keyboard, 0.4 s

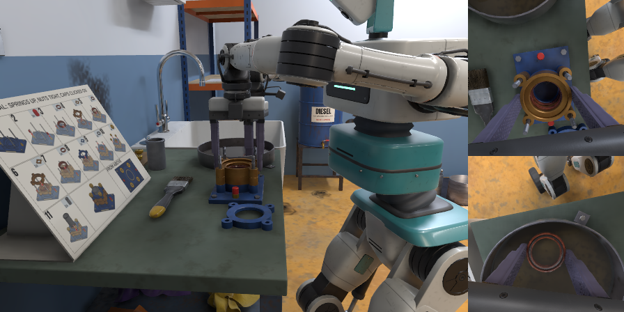R 60 312 1127, 0 100 0, -44 0 -90, 74. L 4 263 856, 0 100 0, 99 0 -11, 94. Base. Camera 331, -1 27 96, 100 2 0

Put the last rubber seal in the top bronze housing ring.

R> x1 L> f2 z12
